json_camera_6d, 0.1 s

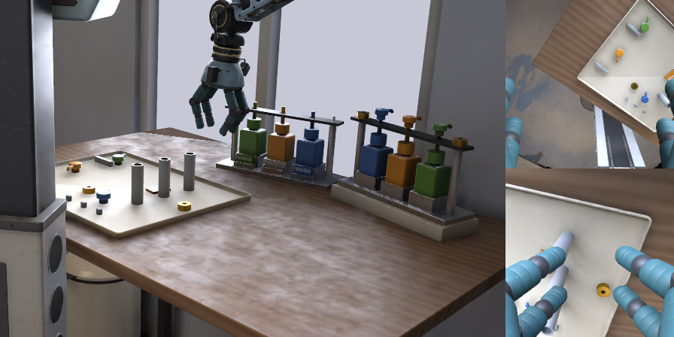R -75 -91 1476, -15 95 27, 86 26 -44, 37, tips 19 -26 131, 19 27 131, -19 28 131, -19 -27 131. L -472 -443 1531, -6 96 27, 99 8 -7, 112, tips 19 66 131, 19 -66 131, -19 -66 131, -19 66 131. Base. Camera 478, 6 -96 -28
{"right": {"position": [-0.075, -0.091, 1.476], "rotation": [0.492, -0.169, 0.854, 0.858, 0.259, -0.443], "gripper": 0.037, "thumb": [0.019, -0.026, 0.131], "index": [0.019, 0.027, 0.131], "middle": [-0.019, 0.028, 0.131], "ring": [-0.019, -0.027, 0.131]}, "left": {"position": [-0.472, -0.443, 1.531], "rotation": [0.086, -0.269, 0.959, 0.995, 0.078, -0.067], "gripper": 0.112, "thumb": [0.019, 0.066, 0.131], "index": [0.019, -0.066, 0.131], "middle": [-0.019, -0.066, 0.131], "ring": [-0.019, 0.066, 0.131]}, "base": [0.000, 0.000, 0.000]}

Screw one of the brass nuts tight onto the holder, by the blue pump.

{"right": {"position": [-0.112, -0.042, 1.420], "rotation": [0.859, 0.026, 0.511, 0.477, 0.318, -0.819], "gripper": 0.026, "thumb": [0.019, -0.024, 0.131], "index": [0.019, 0.023, 0.130], "middle": [-0.019, 0.023, 0.131], "ring": [-0.019, -0.023, 0.130]}, "left": {"position": [-0.473, -0.443, 1.531], "rotation": [0.086, -0.269, 0.959, 0.995, 0.078, -0.067], "gripper": 0.112, "thumb": [0.019, 0.066, 0.131], "index": [0.019, -0.066, 0.131], "middle": [-0.019, -0.066, 0.131], "ring": [-0.019, 0.066, 0.131]}, "base": [0.000, 0.000, 0.000]}
